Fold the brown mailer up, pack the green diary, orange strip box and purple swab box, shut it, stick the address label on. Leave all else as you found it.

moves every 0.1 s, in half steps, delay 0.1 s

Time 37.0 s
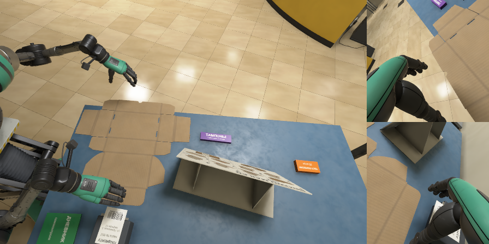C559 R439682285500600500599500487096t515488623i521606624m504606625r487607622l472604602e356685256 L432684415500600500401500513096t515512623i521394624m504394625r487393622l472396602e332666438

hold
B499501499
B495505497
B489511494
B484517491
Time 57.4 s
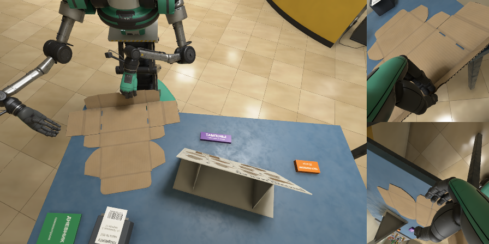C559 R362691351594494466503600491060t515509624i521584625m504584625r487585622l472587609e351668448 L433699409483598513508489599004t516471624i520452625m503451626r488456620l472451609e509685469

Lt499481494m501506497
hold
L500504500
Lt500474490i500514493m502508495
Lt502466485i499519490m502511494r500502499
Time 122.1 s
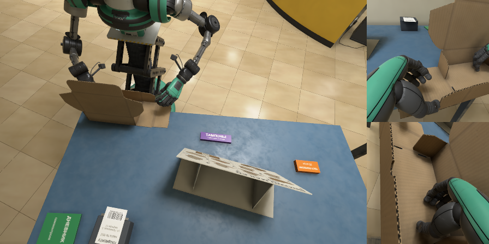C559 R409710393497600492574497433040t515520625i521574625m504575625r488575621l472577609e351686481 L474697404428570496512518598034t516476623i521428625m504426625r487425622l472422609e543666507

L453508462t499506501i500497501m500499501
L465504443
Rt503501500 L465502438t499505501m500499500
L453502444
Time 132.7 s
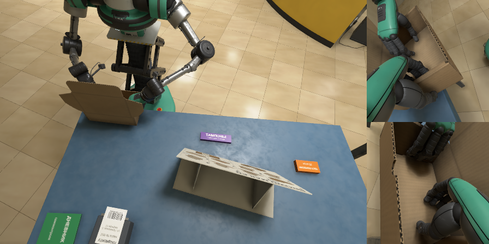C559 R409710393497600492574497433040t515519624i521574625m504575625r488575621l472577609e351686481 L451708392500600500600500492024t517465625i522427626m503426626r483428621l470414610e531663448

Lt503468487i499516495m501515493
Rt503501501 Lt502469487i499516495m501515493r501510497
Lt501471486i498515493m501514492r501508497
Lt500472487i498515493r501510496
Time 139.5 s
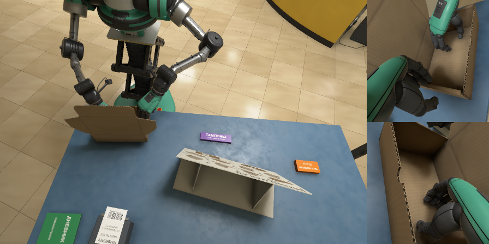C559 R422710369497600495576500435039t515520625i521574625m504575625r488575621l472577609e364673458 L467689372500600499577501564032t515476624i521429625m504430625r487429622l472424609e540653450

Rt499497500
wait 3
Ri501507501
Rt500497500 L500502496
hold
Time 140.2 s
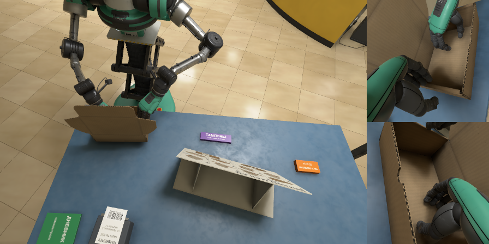C559 R422710369497600495576499435040t515519624i521574625m504575625r488575621l472577609e364673458 L467690372500600499577500564032t515476624i521429625m504430625r487429622l472427609e539653450

Ri501508500
Rt500498501
Rt500499501
Rt500499501i500504501 L501504498
Rt501506499i500496500m500498500 L501510498
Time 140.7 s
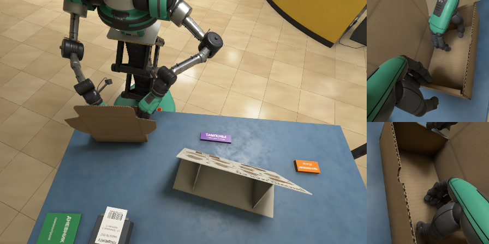C559 R422710369496600496576500435042t514519625i521577625m504575625r488575621l472577609e364673457 L467690372500600499577500564032t515476624i521429625m504430625r487429622l472427609e539654450

Rt501511498i499492499m500497499 L501514498
Rt501513497i499492499m500497499 L499516497
Rt501507499 L501518498
Rt500499500i500495500m500501500 L502520501m500499502
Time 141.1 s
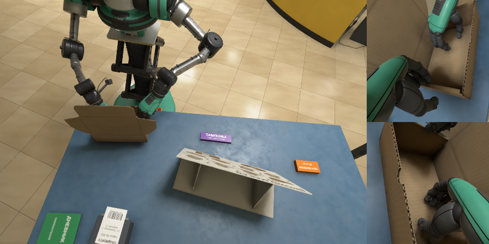C559 R423710369497600495576499435029t515529623i521575625m504572624r488575621l472577609e364673458 L467691371499600499577501564031t515476624i521429625m504431623r487429622l472427609e539654450

Rt500490502i501499501m500503501 L502522501m500498503
Ri501498501 L502524501m500497503
Rt500493501 L504526502m500496504
Rt500494501 L504526502
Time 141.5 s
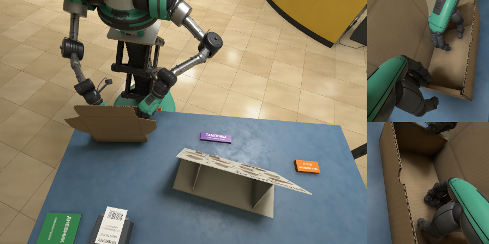C559 R423710369497600495576499435037t515523624i521576626m504574625r488575621l472577609e364673458 L467692371499600497577503564030t515476624i521429625m504433623r487429622l472427609e539654451

Rt500495501i500497500 L504526502m500494505
Rt500495501i500496500 L504528502
Lm499492506
Rt500494500i500496499
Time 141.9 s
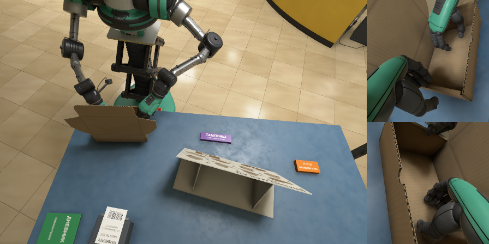C559 R423710369497600495576499435039t515521624i521576626m504574625r488575621l472577609e364673458 L466692371498600497577503564030t515476624i521429625m504433623r487429622l472427609e539654451

Ri501495499 Lm499491506
Lm499490506
Rt500495501 Lm499489506
R497492503i500495500 L505514504m499488507
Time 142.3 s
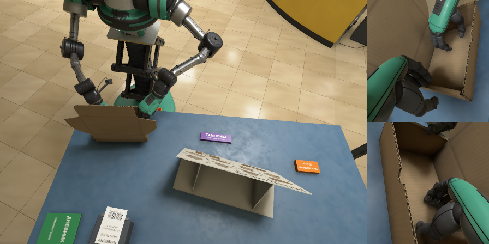C559 R423710369497600495576499435041t515519624i521575625m504574625r488575621l472577609e364673458 L466692371498600497577503564030t515476624i521429625m504433623r487429622l472427609e539654451

R498450506 L507488509506498496500m500487507
R501408503t499500500i500499500 L517466518508494501500m500488506
R500392504t500503500i500503500 L534454527510488508500
R491402511500502500500e472460478 L557456540511482515500m500505497
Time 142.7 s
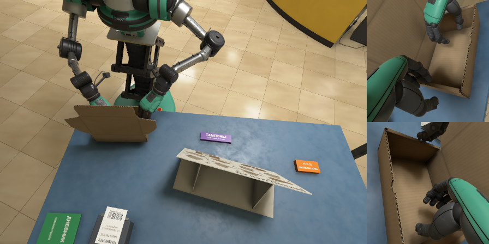C559 R422695370496600496576500435042t515517625i521572625m504574625r488575621l472577609e362670455 L470686375497600501574502567037t515476624i521429625m504420631r487429622l472427609e543650454

R477424519501504498500e461468489 L571468553513476520500m500507496
R459448522503508499500e465492505 L578476553513474520500m500508495
R432472529505514498500e460512525 L581480539516474515500
R410488535506520496500t500501499 L584482517518474503500m500502499
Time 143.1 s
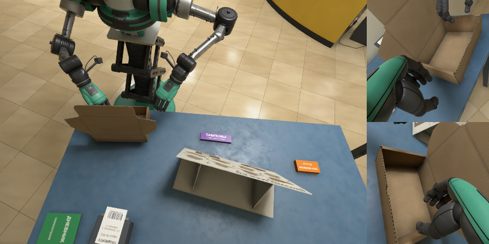C559 R414682376497600497571500430041t515518625i521574625m504574625r488575621l472577609e354667456 L486680385483598508560504580032t515476624i521429625m504429625r487429622l472427609e555623469

R400496539506520496500 L584484478521476485500
R399500541508520497500 L575492459521482474500
R400500539508522497500 L547500469515488480500
R400498539508522497500 L518502488
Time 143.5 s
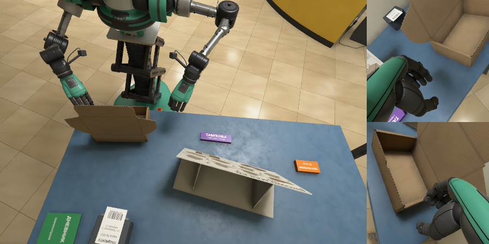C559 R392681384500600501560501420040t515519624i521574625m504574625r488575621l472577609e340671467 L500678380492598519548487587032t515476624i521429625m504429625r487429622l472427609e554630467

R398496543508520497500
R398498543506520496500
R399498541506522496500
R399498541508522497500
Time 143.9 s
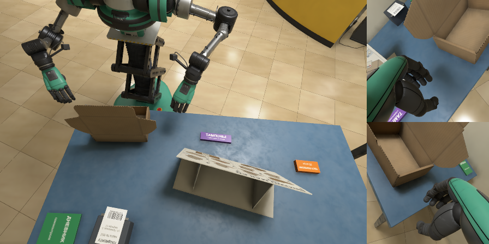C559 R371680393504600505546502411040t515519624i521574625m504574625r488575621l472577609e329671480 L501678380493598519548486587032t515476624i521429625m504429625r487429622l472427609e554631466

R399498541508522497500
R399498541507520499500
R399496541505520498500
R399496541506522496500
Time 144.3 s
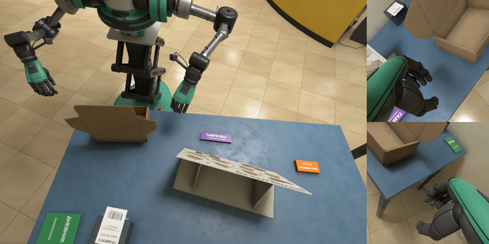C559 R350680402507599508532505405040t515519624i521574625m504574625r488575621l472577609e320668494 L501678380493598519548486587032t515476624i521429625m504429625r487429622l472427609e554631466

R401498542508522497500e477486556
R401498542508520497500e482488551
R399498541505520498500e485486548
R412496536505518498500
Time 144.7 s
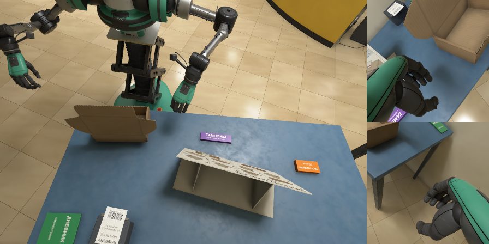C559 R329679411511599511517508402040t515519624i521574625m504574625r488575621l472577609e316665506 L501678380493598519548486587032t515476624i521429625m504429625r487429622l472427609e554631466

R451496521
R484500507502504501500
hold
hold
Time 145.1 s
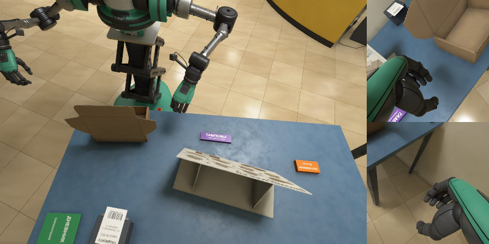C559 R322679414513599511512510401040t515519624i521574625m504574625r488575621l472577609e315664508 L501678380493598519548486587032t515476624i521429625m504429625r487429622l472427609e554631466

hold
hold
L499498502
R501500503 L498498504
hold
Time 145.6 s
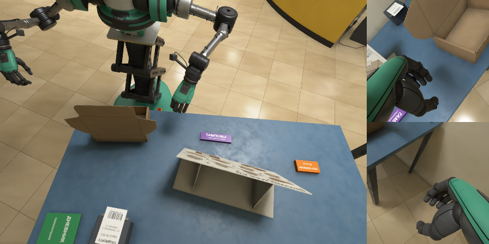C559 R322679414512599511512510401040t515519624i521574625m504574625r488575621l472577609e315664508 L501678380493598519548486587032t515476624i521429625m504429625r487429622l472427609e554631467

hold
hold
hold
B505498506
B512495515
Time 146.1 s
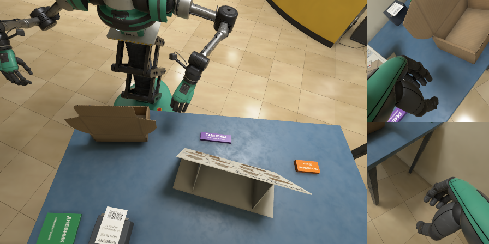C559 R323678414512599511513510401040t515519624i521574625m504574625r488575621l472577609e315664507 L501678381493598519547486587032t515476624i521429625m504429625r487429622l472427609e554631467

B519492525
L498502495 B526490534
B532487541
B537486547
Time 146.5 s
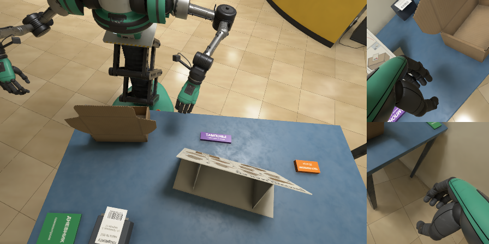C559 R327679394511599512522510403040t515519624i521574625m504574625r488575621l472577609e310664486 L508678378492598518539486591032t515476624i521429625m504429625r487429622l472427609e552630469

B539485550
B540485551
B539485550
R500498500 B536486547
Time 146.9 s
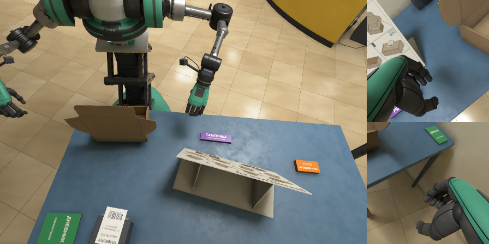C559 R336679363509599514536510407040t515519624i521574625m504574625r488575621l472577609e306664453 L518678375489598517525486596032t515476624i521429625m504429625r487429622l472427609e548630472

B531488541
B526490534
B519492525
B511495515
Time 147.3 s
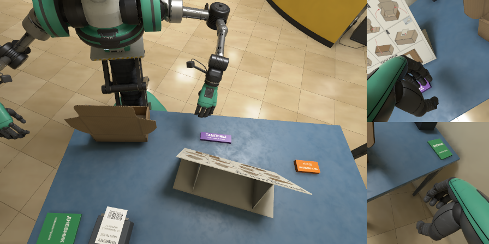C559 R346679343508599515546510412040t515519624i521574625m504574625r488575621l472577609e307664430 L525678374487598516515486598032t515476624i521429625m504429625r487429622l472427609e545630473

hold
hold
hold
hold
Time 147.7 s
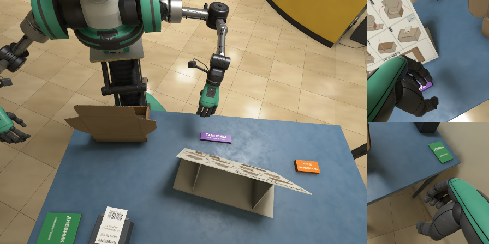C559 R347678342507599515547510412040t515519624i521574625m504574625r488575621l472577609e307664427 L526678374487598515514486598032t515476624i521429625m504429625r487429622l472427609e545630474

hold
hold
hold
hold
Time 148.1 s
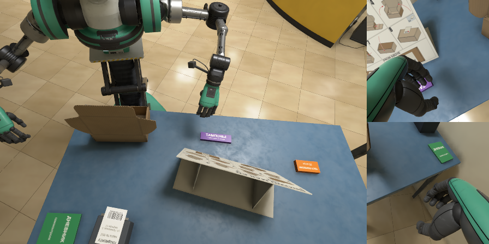C559 R347679342507599515547510412040t515519624i521574625m504574625r488575621l472577609e307664427 L526678374487598516514486598032t515476624i521429625m504429625r487429622l472427609e545630474

Rt502501501i500503500
Rt522510500i500516500m500509502r500503501
Rt545532489i502537495m500526503r499520502l498507499
Rt549552472i504554481m500559491r497543495l493521495
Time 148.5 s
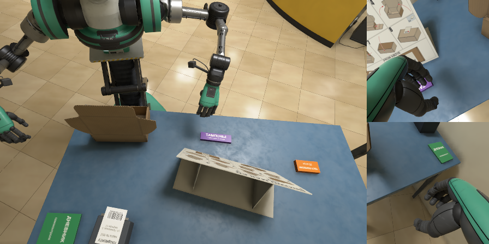C559 R347679342507599515547510412044t539530624i522593625m504586628r487581623l472579609e307664428 L526678374487598516514486598032t515476624i521429625m504429625r487429622l472427609e545630474

Rt527563458i504547475m500561481r496555483l490536484
Rt497555459i503529479r496542481l491535480
Rm500516489r498521486l495520486
Rt492512490i501506494m500509491r499509491l498507493
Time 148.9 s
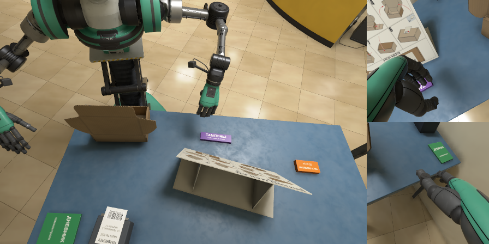C559 R347679342507599515547510412029t562599576i526641600m504646609r483638605l461619590e307664428 L526678374487598516514486598032t515476624i521429625m504429625r487429622l472427609e545630474

Rt494505498m500507493r499506493l499503497
R510504487t496502500r500505494l499504496
R531518454495502502500t496501502r500503497
R552530426490504503500t498500501m500501499l500502497
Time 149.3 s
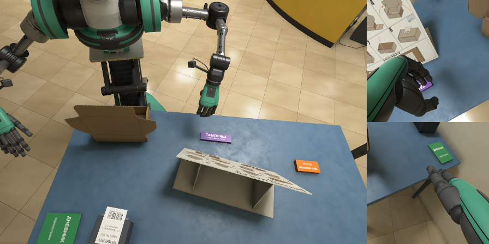C559 R350680338507599514546509412030t556604574i527644597m504654602r482644597l460623586e308664424 L526678374487598515514486598032t515476624i521429625m504429625r487429622l472427609e545630474

R559534414490504503500m501500500
R560534410488504502500
R561532413488506502500m500499500l500501498
R561532414488506502500
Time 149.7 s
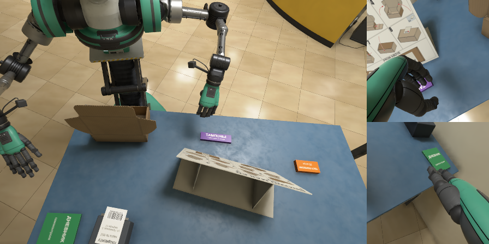C559 R362688319506600508543504410030t555604575i527644597m505653603r482645597l461622587e320667411 L526678374487598516514486598032t515476624i521429625m504429625r487429622l472427609e545630474

R561532413486504503500
R559534412486504503500l499502498
R559534412488504502500
R558536416488504502500l499502497
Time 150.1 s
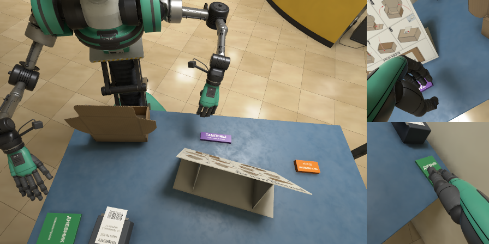C559 R374695300504600500540499408030t556604575i527644597m504653602r482645597l460623586e335666399 L526678374487598516514486598032t515476624i521429625m504429625r487429622l472427609e545630474

R555538423488504504500l500502497
R544544438488504502500l500500499
R526556463l500499501
R510556485496502500500l500499501
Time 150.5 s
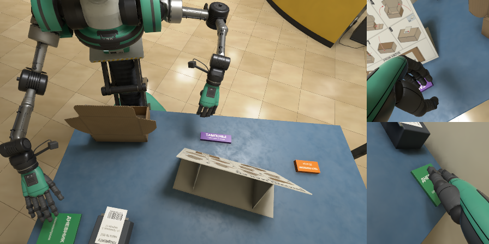C559 R384705287503600495538494408030t556604575i527644597m504653602r482645597l460623585e348663392 L526678374487598516514486598032t515476624i521429625m504429625r487429622l472427609e545630474

R502534496
hold
hold
hold
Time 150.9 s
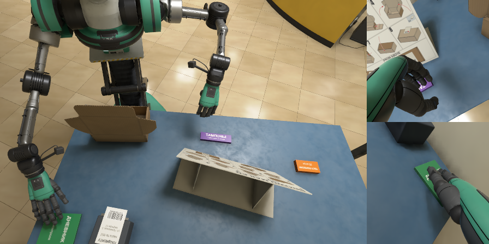C559 R384709286503600494538493408030t556604575i527644597m504653602r482645597l460623585e349664392 L526678374487598516514486598032t515476624i521429625m504429625r487429622l472427609e545630474

hold
R498516499
R498530499
R502532501
R502526501
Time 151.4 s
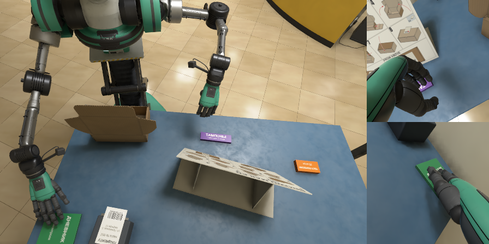C559 R384713286503600494538493408030t556604575i527644597m504653602r482645597l460623585e351665392 L526678374487598516514486598032t515476624i521429625m504429625r487429622l472427609e545630474

R502526501
R502524501
R502514501m500499501
Rm500499502
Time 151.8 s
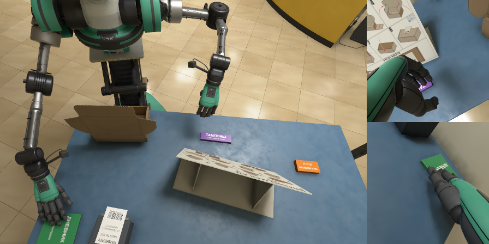C559 R384718286503600493538492408031t556604575i527644597m504655599r482645597l460623585e352666392 L526678374487598516514486598032t515476624i521429625m504429625r487429622l472427609e545630474

hold
hold
Rm501497504
hold
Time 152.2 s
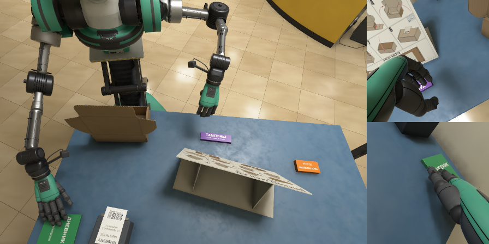C559 R384718286503600492538492408031t556604575i527644597m504656599r482645597l460623585e352666393 L526678374487598516514486598032t515476624i521429625m504429625r487429622l472427609e545630474

R499506502
R500512500
R500518500
R501518503504500502500
Ri500499501m501496505
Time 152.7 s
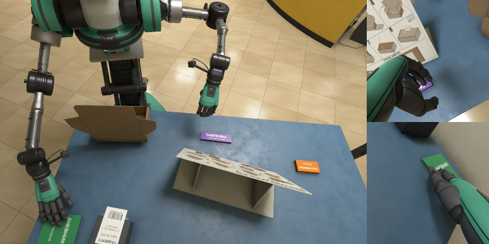C559 R384719286504600491538490408032t556604575i527645596m504657598r482646596l460623585e352666393 L526678374487598515514486598032t515476624i521429625m504429625r487429622l472427609e545630474

Rm501495506r500499502
Rm501494507r500498502
R497512507507498503500i500498502m501493508r500498502
R492512529507490503500m501492509r500498502
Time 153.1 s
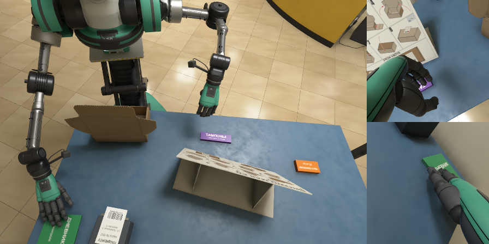C559 R384719286503599490538490408032t556604575i526644596m504657598r482646596l460623585e352667393 L526678374487598515514486598032t515476624i521429625m504429625r487429622l472427609e545630474

R489512554507480503500i501498503m502491510
R485512569507474503500m502490511r500498503
R484512571508474501500m502489511
R485512569508474501500i500499501m502489512
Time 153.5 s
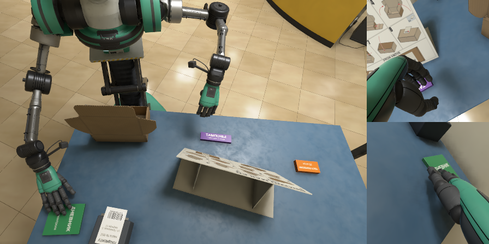C559 R382719298505599490552489415031t556604575i527644597m504655599r482645598l460623585e341673402 L526678374487598516514486598032t515476624i521429625m504429625r487429622l472427609e545630474

R485514569509472504500m503489511r501498502
R487514568509472504500r501497502
R489514565509474504500i500498502m503489512r501498502
R490514546509482504500m503489511r500499500
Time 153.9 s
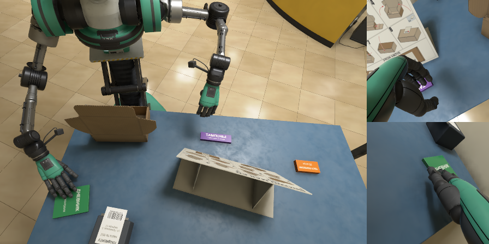C559 R380718310506599491566489426030t556604575i527643597m503655600r482644598l460623585e332676410 L526678374487598516514486598032t515476624i521429625m504429625r487429622l472427609e545630474

R494506526509490504500m503488512
R497474512
R500438506r500501500
R499408502i500501499m502491508r500501500
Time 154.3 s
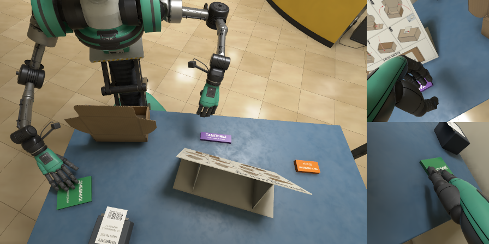C559 R379713314505600494569492428025t556604575i527642598m506644611r482644598l460623585e329674411 L526678374487598516514486598032t515476624i521429625m504429625r487429622l472427609e545630474

R500402500m499505496r500501499
R500438500m498510491
R500478500m498509491
hold
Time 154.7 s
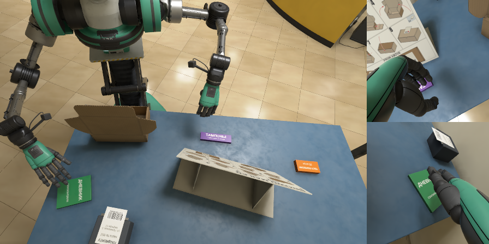C559 R379699314505600494569493428029t556604575i527643597m505652604r482645597l460623585e327670408 L526678374487598516514486598032t515476624i521429625m504429625r487429622l472427609e545630474

Rm500502498
Rm500501499
Rt514492503i499499501m500499501
Rt529464517i497494505m500494504r501498502l501500500
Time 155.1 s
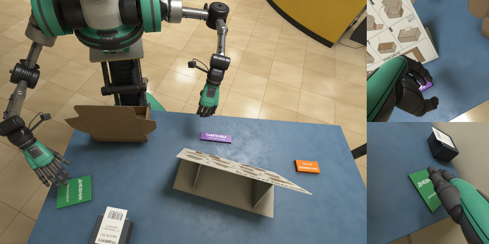C559 R379699314505600495569493428031t559602575i527643598m505653602r482645597l460623585e327670408 L526678374487598516514486598032t515476624i521429625m504429625r487429622l472427609e545630474

Rt522430533i496491507m500488505r503494505l503501500
Rt488405537i496490507m499483504r504492505l506502499
Rt443400519i497493505m499485502r504492504l508501499
Rt440429500m500491500l506501499
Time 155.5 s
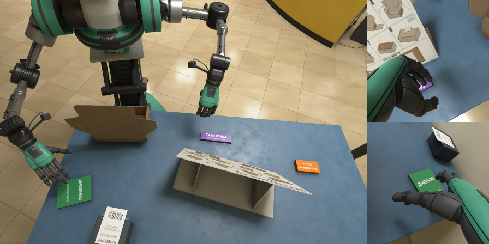C559 R379699314505600495569493428096t559502618i522632606m504634609r486636603l466624584e327670408 L526678374487598516514486598032t515476624i521429625m504429625r487429622l472427609e545630474

Rt459462490r501496501
Rt482485491i500499500r500497501
hold
R504498495500502500500t496502501i500495504m500497503r500495504l501498502
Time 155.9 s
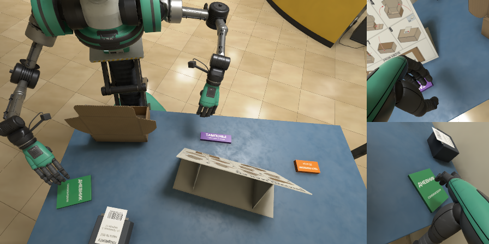C559 R379699314505600495569493428096t517464607i521629607m504631608r487632604l469625583e327670408 L526678374487598516514486598032t515476624i521429625m504429625r487429622l472427609e545630474

R526494467502520501500t498510507i500490508m500491507r500490508l502494507
R549492438504540502500t499512509i500488510m500487510r500486510l502491510
R561488423503548503500t500510507i500488509m500487509r500487509l502493508
R561490423503548503500t500507504i500495504m500495504r500495504l501492508
